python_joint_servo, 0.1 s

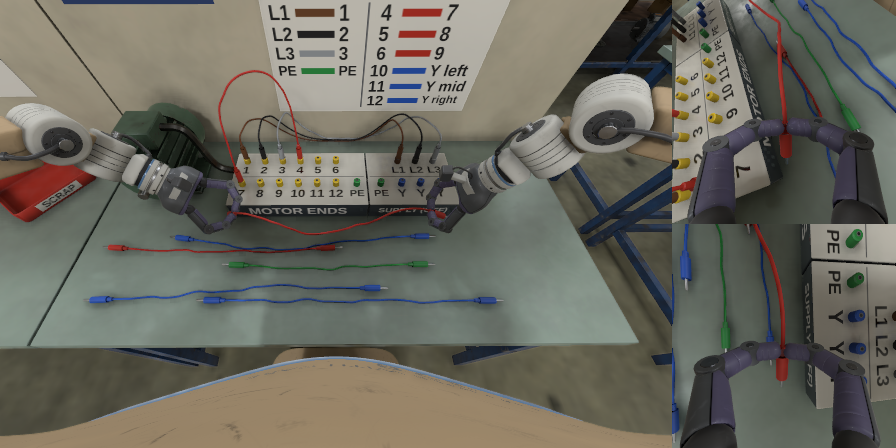R joints 86 47 -97 103 -54 2 147, 423 -196 89, 15 43 -89, 99 -7 13, 1, tips 0 -11 129, 0 7 129. L joints 81 50 -100 83 -44 36 104, 417 207 89, -4 -74 -67, -90 32 -30, 1, tips 0 10 129, 0 -7 129. Torso joints 507. Base. Head 0 57. Camera 91 0 563, 54 0 -84, 0 -100 0
right.servo_j([1.509, 0.825, -1.699, 1.802, -0.942, 0.035, 2.568])
right.gripper.move(0.001)
right.move_thumb(0.000, -0.011, 0.129)
right.move_index(0.000, 0.007, 0.129)
left.servo_j([1.407, 0.874, -1.745, 1.453, -0.769, 0.625, 1.817])
left.gripper.move(0.001)
left.move_thumb(0.000, 0.010, 0.129)
left.move_index(0.000, -0.007, 0.129)
torso.move(0.507)
base.move(0.000, 0.000, 0.000)
head.move(-0.001, 0.999)

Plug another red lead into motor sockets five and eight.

right.servo_j([1.469, 0.873, -1.663, 1.829, -0.844, 0.052, 2.518])
right.gripper.move(0.000)
right.move_thumb(0.000, 0.002, 0.121)
right.move_index(0.000, -0.012, 0.116)
left.servo_j([1.243, 0.957, -1.614, 1.446, -0.619, 0.722, 1.924])
left.gripper.move(0.000)
left.move_thumb(0.000, -0.002, 0.120)
left.move_index(0.000, 0.012, 0.116)
